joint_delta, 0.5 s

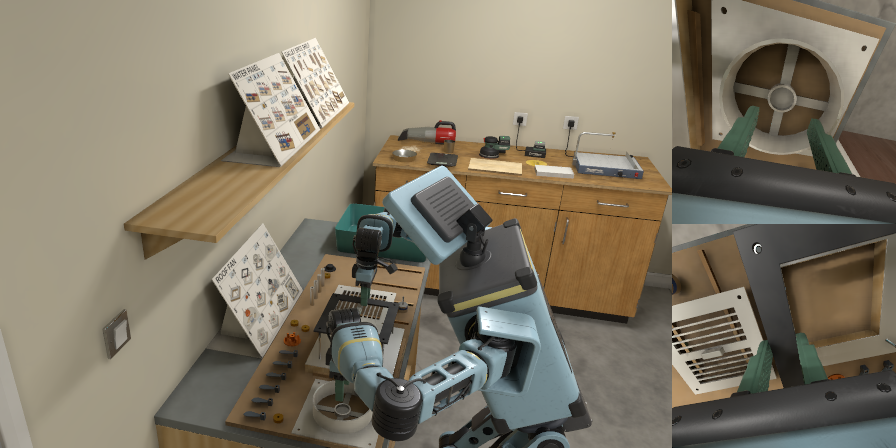R joints 119 36 -78 118 99 -100 89, 413 -124 159, 1 1 -100, 9 100 1, 29. L joints 121 55 -90 121 94 -92 61, 429 239 102, 1 1 -100, 9 100 1, 58. Torso joints 410. Base. Camera 264 1439 1141, 14 -90 -42, -99 -16 2

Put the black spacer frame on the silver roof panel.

R492503497504491506500471 B500500500
